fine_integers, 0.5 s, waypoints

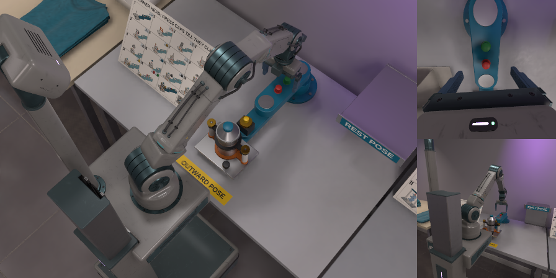R 617 -39 181, 0 -1 -100, 8 -100 1, 110. Base. Camera -212 -521 1555, 32 33 -89, 68 -73 -3
61715,-3851,18140,31298,1237,4,11000,0,0,0

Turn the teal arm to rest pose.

61336,-3806,10185,31322,144,-3,11000,10,0,5
